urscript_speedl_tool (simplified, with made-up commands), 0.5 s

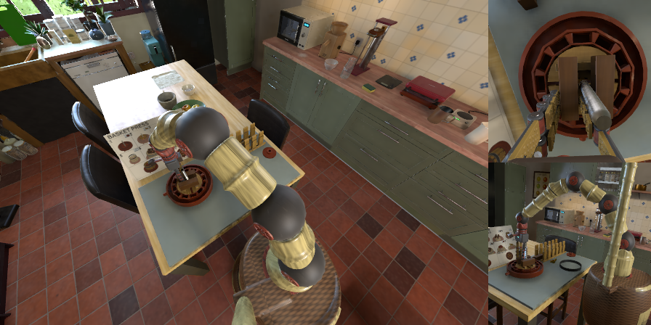R -336 791 458, 0 100 0, 41 0 -91, 33. Base. Camera 911, 0 82 57, 100 0 0

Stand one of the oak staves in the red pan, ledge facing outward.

speedl(in_tool([0.001, -0.002, -0.037, 0.00, 0.00, 0.00]), a=5)
rq_move(184)
set_base([0.000, 0.000, 0.000])
